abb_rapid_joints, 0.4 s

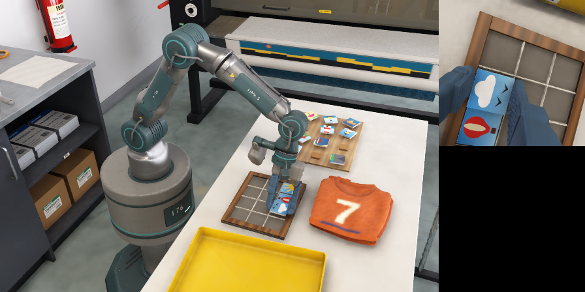R joints -9 26 97 -21 63 -87, 568 -1 36, -3 -33 -94, -96 -26 12, 46. Torso joints 17. Base. Camera 1067 -803 915, -53 62 -58, 78 63 -4
MoveAbsJ [-8.5,25.7,97.1,-21.3,63.4,-87.1], vmax, fine, tool0;
g_MoveTo 46.5;
Set_torso [17.3];
Set_base [0.0,0.0,0.0];

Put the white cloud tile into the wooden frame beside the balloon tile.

MoveAbsJ [-8.4,25.9,97.8,-21.5,62.2,-86.8], vmax, fine, tool0;
g_MoveTo 61.8;
Set_base [0.0,-0.1,0.0];
